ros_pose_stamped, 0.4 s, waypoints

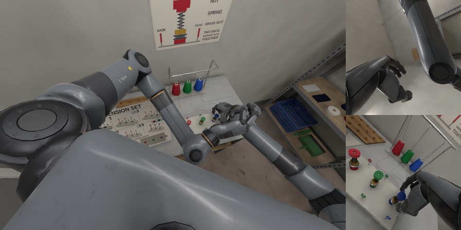R 523 -108 103, -1 -1 -100, 73 69 -2, 21, tips 17 21 124, 26 72 125, 6 44 74, -13 40 67. L 397 -116 379, 100 -4 -1, 3 81 -58, 50, tips 17 -13 123, 27 -80 124, 6 -80 125, -13 -40 66. Base. Head 22 62. Camera 109 24 742, 44 17 -88, 37 -93 0
right_pose: {position: {x: 0.5229, y: -0.1079, z: 0.1031}, orientation: {x: -0.396, y: -0.918, z: 0.008, w: 0.002}}
right_gripper: {position: 0.0208}
right_thumb: {thumb_x: 0.0165, thumb_y: 0.0207, thumb_z: 0.1237}
right_index: {index_x: 0.0258, index_y: 0.0724, index_z: 0.1250}
right_middle: {middle_x: 0.0056, middle_y: 0.0437, middle_z: 0.0745}
right_ring: {ring_x: -0.0131, ring_y: 0.0400, ring_z: 0.0667}
left_pose: {position: {x: 0.3975, y: -0.1158, z: 0.3792}, orientation: {x: -0.203, y: 0.680, z: -0.230, w: 0.666}}
left_gripper: {position: 0.0502}
left_thumb: {thumb_x: 0.0168, thumb_y: -0.0135, thumb_z: 0.1234}
left_index: {index_x: 0.0266, index_y: -0.0800, index_z: 0.1245}
left_middle: {middle_x: 0.0056, middle_y: -0.0804, middle_z: 0.1247}
left_ring: {ring_x: -0.0131, ring_y: -0.0405, ring_z: 0.0663}
base: {forward: 0.0000, left: 0.0000, turn_left: 0.000}
head: {pan: 0.380, tilt: 1.083}

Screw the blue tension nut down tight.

right_pose: {position: {x: 0.5248, y: -0.1072, z: 0.1035}, orientation: {x: -0.102, y: -0.995, z: 0.003, w: 0.003}}
right_thumb: {thumb_x: 0.0162, thumb_y: 0.0208, thumb_z: 0.1238}
right_index: {index_x: 0.0259, index_y: 0.0716, index_z: 0.1250}
right_middle: {middle_x: 0.0056, middle_y: 0.0439, middle_z: 0.0743}
right_ring: {ring_x: -0.0131, ring_y: 0.0399, ring_z: 0.0669}
left_pose: {position: {x: 0.3986, y: -0.1160, z: 0.3786}, orientation: {x: -0.203, y: 0.680, z: -0.229, w: 0.666}}
left_thumb: {thumb_x: 0.0168, thumb_y: -0.0139, thumb_z: 0.1234}
left_index: {index_x: 0.0267, index_y: -0.0795, index_z: 0.1245}
left_middle: {middle_x: 0.0056, middle_y: -0.0797, middle_z: 0.1247}
left_ring: {ring_x: -0.0134, ring_y: -0.0407, ring_z: 0.0661}
